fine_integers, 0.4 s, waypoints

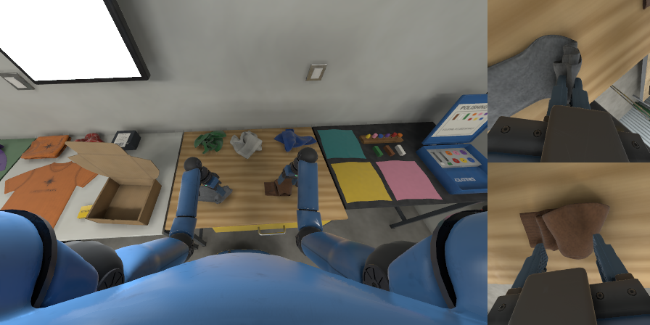R 495 -224 881, -1 17 -98, 6 -98 -17, 68. L 442 115 858, -19 -47 -86, -50 -71 50, 10. Base. Head 0 56. Camera 102 0 1642, 56 0 -83, 0 -100 0
49470,-22429,88088,-29661,-933,97,6832,44222,11542,85784,25034,-7436,-678,987,0,0,0,7,9774

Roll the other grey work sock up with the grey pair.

49462,-22425,88092,-29668,-923,110,6832,45021,12951,84918,23245,-5144,-750,547,-2,7,3,14,9770
